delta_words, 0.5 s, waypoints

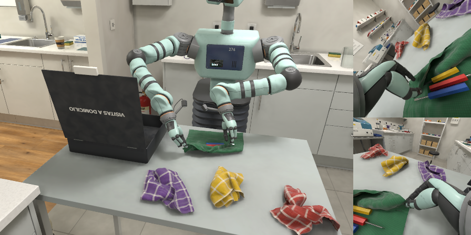R 41 557 912, 58 82 -1, -15 9 -98, 0, tips 10 35 105, 14 42 105, 5 38 53. L 220 559 957, 4 100 -8, -38 9 92, 12, tips 13 -22 104, 13 -56 105, 5 -36 62. Base. Camera 598, 0 43 90, 100 -1 0

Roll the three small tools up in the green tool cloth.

R right 0 open 1t504517494i502485493m500500500 L down 4 near 2 open 1t500499499i500500500m500500500 B500500500
